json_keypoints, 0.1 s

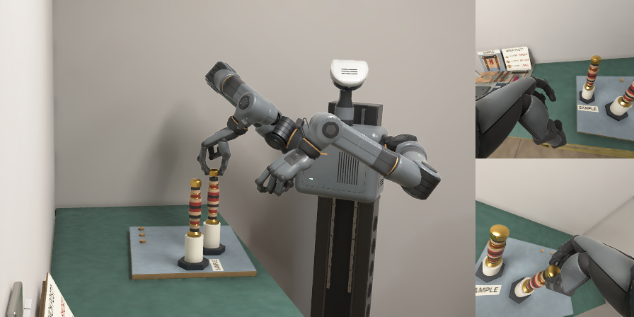R 521 -256 269, 0 0 -100, 13 -99 0, 24, tips 16 25 123, 25 66 125, 6 67 124, -14 43 56. L 635 -22 258, -28 -33 -90, -89 44 11, 25, tips 18 -18 108, 26 -74 109, 6 -44 75, -13 -40 66. Camera 2174 550 648, -90 -40 -18, -41 91 4
{"right": {"points": [521.2, -255.3, 388.9, 518.5, -233.7, 268.8, 524.4, -277.7, 268.9], "thumb": [16.4, 25.3, 123.4], "index": [25.2, 65.6, 125.1], "middle": [5.6, 66.7, 124.3], "ring": [-13.5, 42.6, 56.5]}, "left": {"points": [668.4, 17.7, 365.8, 614.9, -11.8, 260.2, 654.5, -31.6, 255.1], "thumb": [17.6, -18.0, 108.0], "index": [26.5, -74.3, 109.3], "middle": [5.6, -43.8, 74.7], "ring": [-13.1, -40.2, 66.4]}}

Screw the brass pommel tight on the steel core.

{"right": {"points": [520.7, -256.1, 388.8, 518.2, -241.7, 268.8, 521.9, -271.1, 268.8], "thumb": [18.5, 42.1, 119.2], "index": [24.3, 56.7, 122.6], "middle": [5.6, 59.7, 122.0], "ring": [-13.3, 41.9, 57.1]}, "left": {"points": [667.5, 16.6, 366.6, 614.0, -12.8, 260.9, 653.6, -32.7, 255.8], "thumb": [17.4, -17.7, 108.0], "index": [26.7, -74.5, 109.4], "middle": [5.6, -43.9, 74.8], "ring": [-13.3, -40.1, 66.2]}}
